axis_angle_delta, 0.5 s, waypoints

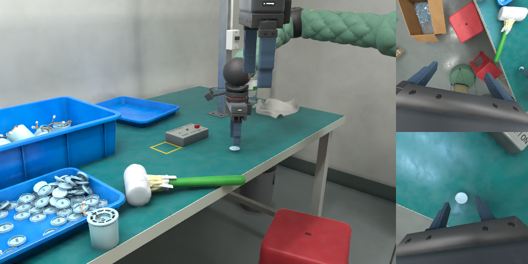R 629 -320 795, 0 0 -100, 0 -100 0, 57. L 681 169 1094, 0 0 -100, 0 -100 0, 110. Camera 811 760 1206, -6 -94 -34, -100 6 1

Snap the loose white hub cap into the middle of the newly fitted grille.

right position: -0.1 0.3 -2.8; rotation: 0.46 -0.89 -0.05 0.1
left position: 0.0 0.0 0.0
